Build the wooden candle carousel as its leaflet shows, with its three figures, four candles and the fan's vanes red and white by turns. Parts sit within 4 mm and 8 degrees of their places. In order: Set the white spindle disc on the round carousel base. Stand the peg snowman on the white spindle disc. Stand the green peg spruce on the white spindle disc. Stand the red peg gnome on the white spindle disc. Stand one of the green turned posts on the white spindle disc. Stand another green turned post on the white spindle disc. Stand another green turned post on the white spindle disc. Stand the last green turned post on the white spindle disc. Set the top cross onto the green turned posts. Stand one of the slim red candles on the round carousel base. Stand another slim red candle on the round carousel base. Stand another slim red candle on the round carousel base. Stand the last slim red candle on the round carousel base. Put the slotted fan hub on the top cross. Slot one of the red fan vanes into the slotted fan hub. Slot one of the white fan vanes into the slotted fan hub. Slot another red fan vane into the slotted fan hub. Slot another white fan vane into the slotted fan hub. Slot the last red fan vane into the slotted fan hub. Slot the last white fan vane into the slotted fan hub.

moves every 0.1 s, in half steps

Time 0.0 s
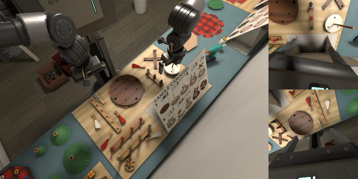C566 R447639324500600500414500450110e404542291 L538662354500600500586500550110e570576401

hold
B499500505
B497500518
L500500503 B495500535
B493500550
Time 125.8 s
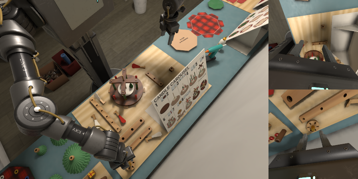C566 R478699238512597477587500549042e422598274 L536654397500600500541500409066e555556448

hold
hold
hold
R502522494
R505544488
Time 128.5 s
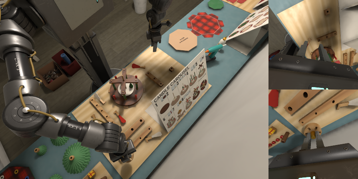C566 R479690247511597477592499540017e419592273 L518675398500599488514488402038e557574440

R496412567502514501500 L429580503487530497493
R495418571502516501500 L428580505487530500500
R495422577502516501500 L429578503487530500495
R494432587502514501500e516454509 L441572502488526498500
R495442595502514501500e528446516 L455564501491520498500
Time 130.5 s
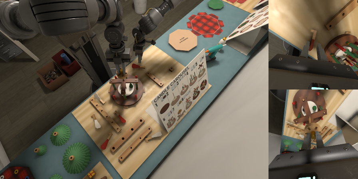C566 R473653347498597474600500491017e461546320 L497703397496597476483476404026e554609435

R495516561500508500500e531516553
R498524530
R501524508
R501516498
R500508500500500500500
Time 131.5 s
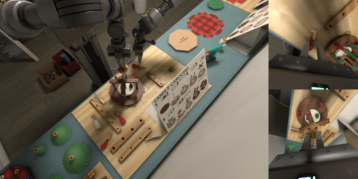C566 R473658355497597474599500487017e466551328 L497703397496597476483476404026e554609435

R497502482
R494506464
R494510458
R494514464
R498512477
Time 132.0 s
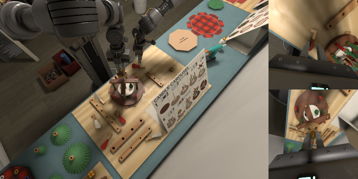C566 R472659349497597475599500488017e464553321 L497703397496597476483476404026e554609435

R499512492
R500510500
R499512502
R500510500
R500510500
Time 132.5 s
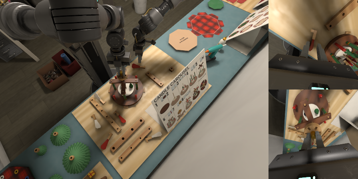C566 R472662347497597474599500488017e464555320 L497703397496597476483476404026e554609435

hold
hold
hold
R498510499 L500520494
R498518499 L498542487
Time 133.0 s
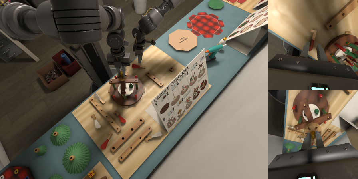C566 R472664347497597474599500487017e465557320 L497704397496597476483476404026e553610435

R500524500 L497556485e486544504
R502522501 L497556485e485542503
R500514500 L498546490e487534502
L498532493e492524504
L498516496e496512502
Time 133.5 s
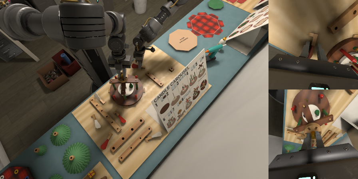C566 R472668347497597474599500487017e466560320 L496716394496597476483476404026e550619436

Le499504502
hold
R500500500 L502498501500498500474
hold
L500500500
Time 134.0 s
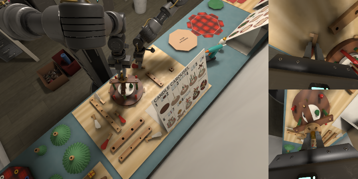C566 R472668347497597474599500487017e466560320 L496717394496597476484476404012e550619436

hold
hold
hold
R500500500500500500513
hold
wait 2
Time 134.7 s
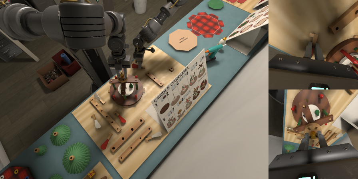C566 R472668347497597474599500487030e466560320 L496717393496597476484476404011e550619436

R500484506 L500482497498502499500
R501454511 L502452494497504500500
R506430515501498498500 L510428482495512503500
R513424516502496494500 L519422469491522508500
R523438509506490487500e469442490 L526424457487530510500e528432535
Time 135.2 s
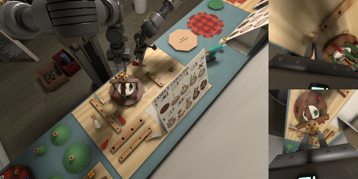C566 R473657349499597475599498489030e463551321 L498705390492596473477471407011e554610437

R537460497510484479500 L531426451484532510500e526434538
R547474488512480473500 L531426448482534511500
R550478485513480472500 L530426446482534511500
R549478486515478470500 L530424446482534511500
R546478489513478472500 L530424449484534510500
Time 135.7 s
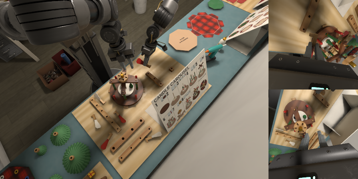C566 R483649348520597485598480502030e454546310 L505688378476590465457457421011e559595446

R547476488513478472500 L530424452484534510500
R547476488513480472500 L530424452482534511500
R547476488513480469500 L530426452482532511500e503456500
R547476488513480469500 L529426451484532510500
R546476489515478470500 L530424452484534510500
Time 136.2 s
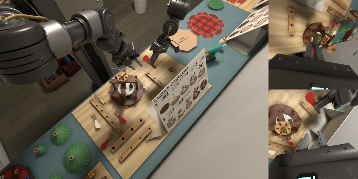C566 R495643345545589502588455516030e441552292 L513669366457582462441442444011e559584447

R544474488513478472500 L530426452484534510500
R546476489513478472500e441554442 L527428452484532510500
R549478492515480470500 L522430453485532511500
R545488496511484475500 L510446461488524508500
R535502498506490484500 L492470472493514505500
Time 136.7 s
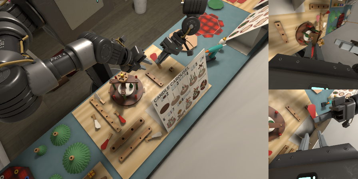C566 R507637342564574522570433524030e428566278 L520650354439572466434431471011e557577439

R523512504 L482490484
R512512508 L487498494
L491500498
R502502504
R500500500 L498500499
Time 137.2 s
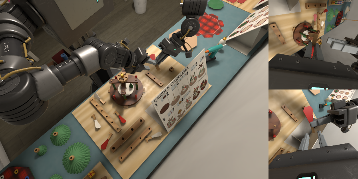C566 R512639343566571525566429525030e429570278 L517648351437571467434429475011e557577436

hold
hold
hold
hold
hold
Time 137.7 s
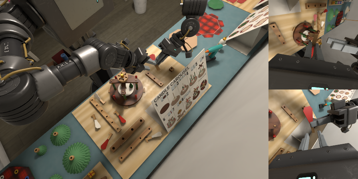C566 R512639343566571525566429525030e429570278 L517648351437571467434429475011e557577436

R512516505502500501500
R523530509
R531538513
R532536512
R526528509
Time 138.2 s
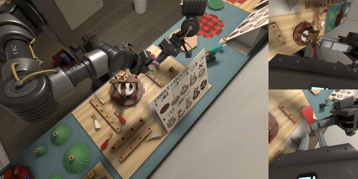C566 R518646345566571525567430525030e435576281 L517648351437571467434430475011e557577436

R518520507
hold
R502504501
hold
R500500500500500500470
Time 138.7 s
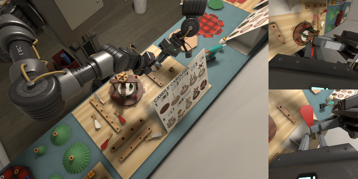C566 R520649346566571525567430525030e437579282 L517648351437571467434429475011e557577436

hold
hold
hold
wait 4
L500500500500500500515
hold
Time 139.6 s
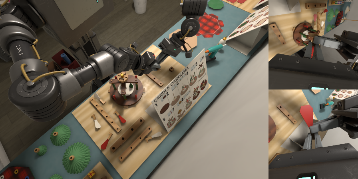C566 R520649346566571525566430525011e437579282 L517648351437571467434429475011e557577436

hold
hold
hold
hold
L510486506
L528466516
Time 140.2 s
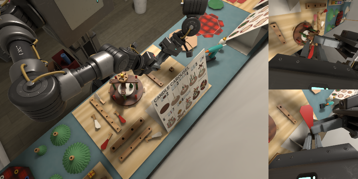C566 R520649346566571525567430525011e437579282 L518647351437571467434429475026e557576437

R483500504499500507500 L539462531501502493500
R457504511494502519500e514458514 L535482548506508481500
R435508515491504529500e523440525 L525502558509512474500
R426510516488504532500e528438532 L516514558510514469500
R423512513487504534500 L515520557512514468500
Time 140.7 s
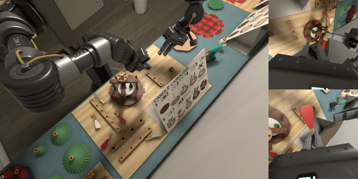C566 R507650348552583520579445527011e440569285 L526644364450583476420445477026e557566442

R423512513489506535500 L516520555512516468500e488452498
R423514511489506535500 L516520555512516468500
R422512512489506535500 L517518557512514468500
R420512514489504535500 L516518558510514467500
R422510515489504535500 L517518557510514467500
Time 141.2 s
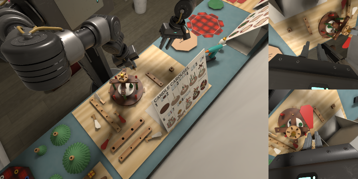C566 R487653352526596509592473527011e447559295 L530650378473596489405472484026e554556443

R423510513487504534500 L517518557512514468500
R423510513487504534500e532474548 L517516554512514468500
R432516513490504531500 L519516561510514469500e499494504
R447524510493504523500 L521516571509512474500e508504525
R468530507496502515500 L519512564507508482500e506504526
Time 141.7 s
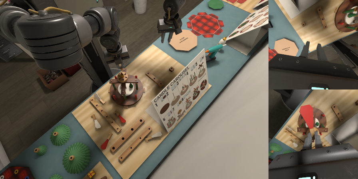C566 R471658354502600500597498525011e454555304 L535654394498600499400498494026e553553444

R486528504 L513506534
R497520500500500503500
R498514499
hold
R500502500
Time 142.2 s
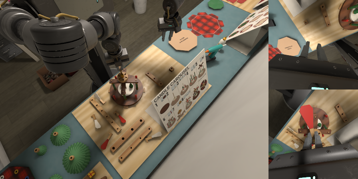C566 R470662355500600500597500525011e457559305 L536654396500600500400500495026e554553446

hold
hold
hold
hold
R498508499
